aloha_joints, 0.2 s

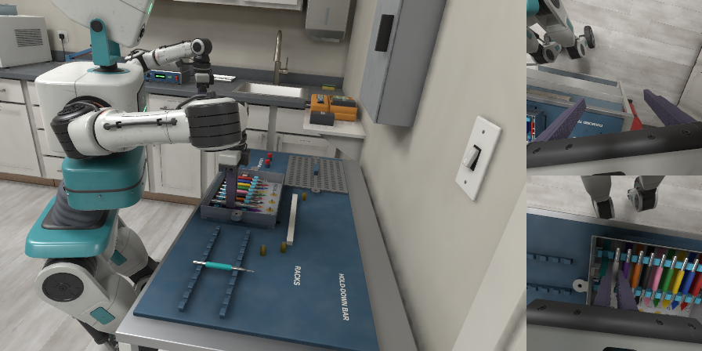R joints 107 36 -106 118 -81 79 -81, 380 -124 50, 0 0 -100, 35 94 0, 11. L joints 148 85 -126 119 105 -107 35, 329 400 160, 0 0 -100, 0 100 0, 128. Torso joints 310. Base. Camera 246 -973 533, 23 88 -42, 97 -22 7
[2.583, 1.475, -2.197, 2.073, 1.839, -1.863, 0.610, 1.00, 1.865, 0.632, -1.851, 2.052, -1.407, 1.372, -1.410, 0.09, 0.310, 0.000, 0.000, 0.000]

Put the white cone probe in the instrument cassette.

[2.582, 1.476, -2.198, 2.074, 1.837, -1.861, 0.610, 1.00, 1.860, 0.625, -1.882, 2.053, -1.425, 1.342, -1.406, 0.16, 0.311, 0.000, 0.000, 0.000]
